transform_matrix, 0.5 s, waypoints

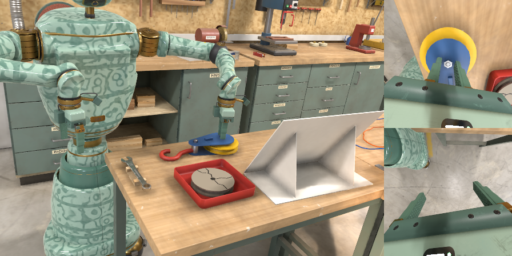R 410 -167 109, 0 0 -100, 99 16 0, 110. L 462 396 63, 0 0 -100, 91 -42 0, 29. Base. Camera 1438 -412 622, -76 52 -40, 53 84 8
right matrix: -0.157 0.988 0.002 0.410 0.988 0.157 -0.001 -0.167 -0.002 0.001 -1.000 0.109; gripper: 0.110
left matrix: 0.417 0.909 -0.003 0.462 0.909 -0.417 -0.003 0.396 -0.004 -0.001 -1.000 0.063; gripper: 0.029
base: 0.000 0.000 0.000

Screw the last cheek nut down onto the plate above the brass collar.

right matrix: -0.156 0.988 0.002 0.410 0.988 0.156 0.004 -0.167 0.004 0.003 -1.000 0.109
left matrix: 0.224 0.975 -0.004 0.461 0.975 -0.224 -0.003 0.396 -0.004 -0.003 -1.000 0.062
